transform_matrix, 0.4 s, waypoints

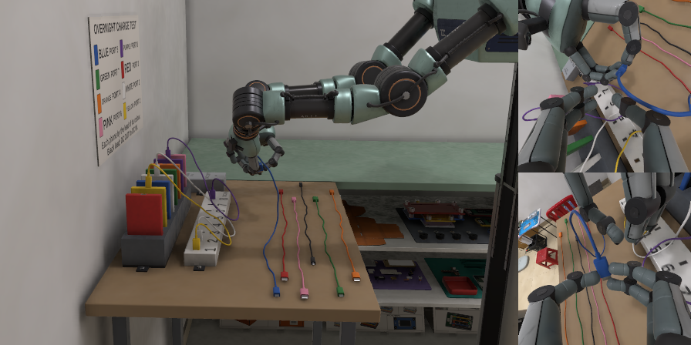R 589 4 1003, -4 71 -70, 89 -29 -34, 8, tips 0 -14 129, 12 13 131, -12 10 130. L 637 32 1035, 5 -72 -69, -58 54 -61, 20, tips 0 19 146, 12 -18 146, -12 -18 147. Base. Camera 643 1406 1398, -3 -96 -27, -100 3 1
right matrix: 0.445 0.895 -0.036 0.589 0.637 -0.288 0.715 0.004 0.629 -0.341 -0.698 1.003; gripper: 0.008; thumb: 0.000 -0.014 0.129; index: 0.012 0.013 0.131; middle: -0.012 0.010 0.130
left matrix: -0.810 -0.584 0.053 0.637 -0.436 0.540 -0.719 0.032 0.391 -0.606 -0.692 1.035; gripper: 0.020; thumb: 0.000 0.019 0.146; index: 0.012 -0.018 0.146; middle: -0.012 -0.018 0.147
base: 0.000 0.000 0.000

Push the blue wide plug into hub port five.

right matrix: 0.444 0.895 -0.036 0.589 0.637 -0.287 0.715 0.004 0.630 -0.341 -0.698 1.003; gripper: 0.000; thumb: 0.000 -0.008 0.126; index: 0.012 0.004 0.127; middle: -0.012 0.007 0.129
left matrix: -0.809 -0.585 0.053 0.634 -0.439 0.542 -0.716 0.031 0.391 -0.603 -0.696 1.034; thumb: 0.000 0.019 0.145; index: 0.012 -0.017 0.147; middle: -0.012 -0.017 0.147
